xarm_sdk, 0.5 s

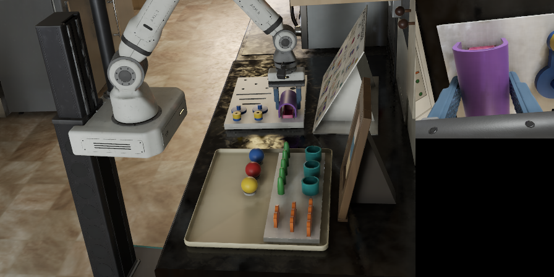R 537 108 49, 0 -1 -100, -100 -10 0, 55. Base. Camera 871 -1664 939, -29 83 -48, 96 27 -11
arm.set_servo_cartesian([536.7, 107.9, 48.6, 179.9, -0.7, -84.3])
arm.set_gripper_position(427)
base.move(0.0, 0.0, 0.0)

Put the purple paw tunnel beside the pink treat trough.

arm.set_servo_cartesian([536.4, 107.3, 41.2, 179.9, -0.7, -84.3])
arm.set_gripper_position(352)
